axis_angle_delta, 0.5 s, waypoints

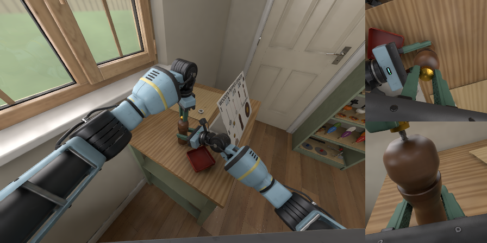R 606 -20 80, 59 74 -33, 78 -62 0, 46. L 602 -25 194, 0 1 -100, 91 41 0, 23. Base. Camera 183 -3 566, 72 -3 -69, -4 -100 0

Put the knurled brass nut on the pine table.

right position: 0.0 0.0 0.0; rotation: -0.31 -0.89 -0.34 0.1; gripper: 3.6
left position: -0.1 0.1 1.2; rotation: 0.01 0.21 0.98 0.8; gripper: 0.0
base: 0.0 0.0 0.0
